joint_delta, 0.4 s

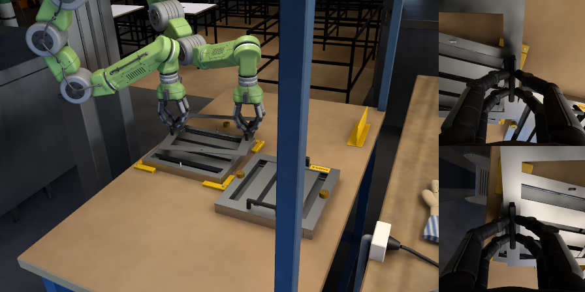R joints -31 -36 44 107 118 151 136, 297 -64 95, 1 2 -100, 97 23 1, 5, tips 19 -9 146, 18 12 146, -18 12 146, -18 -10 146. L joints -24 24 17 66 128 136 -14, 549 -6 97, 0 0 -100, 97 23 0, 5, tips 18 11 146, 18 -10 146, -18 -10 146, -18 11 146. Torso joints 814. Base. Camera 1050 -1099 709, -43 76 -49, 88 46 -5

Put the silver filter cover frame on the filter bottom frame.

R532467474552509486580495t500526485i500464477m500463476r500536476 L431567461441543437511495t500473484i500537476m500536476r500462475 T499 B500500500
